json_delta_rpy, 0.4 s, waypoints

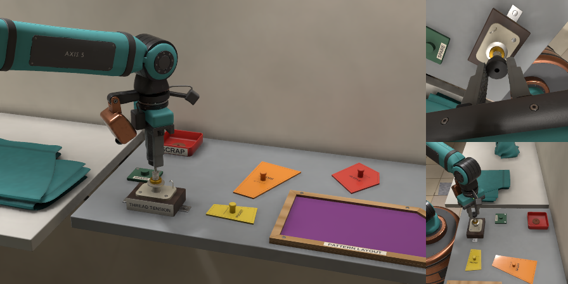R 479 -296 115, 0 0 -100, -74 -67 0, 27. Camera -817 -781 758, 88 24 -40, 27 -96 0

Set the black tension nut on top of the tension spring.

{"arm": {"position": {"x": -0.2, "y": -0.2, "z": -9.4}, "rotation": {"roll": 0.0, "pitch": -0.1, "yaw": -0.1}, "grip": 0.18}}
